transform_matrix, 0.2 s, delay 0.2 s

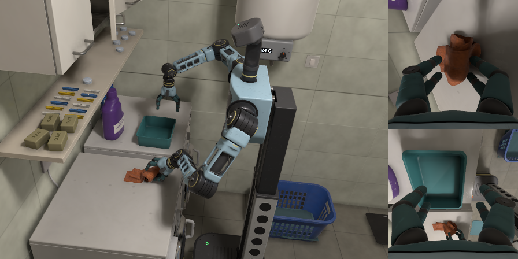R 438 -376 1051, 0 0 -100, -100 0 0, 94, tips 19 -55 131, 19 55 131, -19 55 131, -19 -55 131. L 452 7 900, 68 -27 -68, -63 25 -73, 49, tips 19 38 131, 19 -28 132, -19 -30 132, -19 35 131. Base. Camera 187 1386 2106, 5 -83 -56, -99 -9 6
right matrix: 0.003 -1.000 0.004 0.438 -1.000 -0.003 0.001 -0.376 -0.001 -0.004 -1.000 1.051; gripper: 0.094; thumb: 0.019 -0.055 0.131; index: 0.019 0.055 0.131; middle: -0.019 0.055 0.131; ring: -0.019 -0.055 0.131
left matrix: -0.363 -0.633 0.683 0.452 -0.932 0.247 -0.266 0.007 -0.001 -0.733 -0.680 0.900; gripper: 0.049; thumb: 0.019 0.038 0.131; index: 0.019 -0.028 0.132; middle: -0.019 -0.030 0.132; ring: -0.019 0.035 0.131
base: 0.000 0.000 0.000

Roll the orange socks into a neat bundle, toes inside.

right gripper: 0.095; index: 0.019 0.056 0.131; middle: -0.019 0.056 0.131
left matrix: -0.363 -0.780 0.510 0.432 -0.932 0.308 -0.193 0.015 -0.007 -0.546 -0.838 0.924; gripper: 0.066; thumb: 0.019 0.041 0.131; index: 0.019 -0.041 0.131; middle: -0.019 -0.042 0.131; ring: -0.019 0.042 0.131
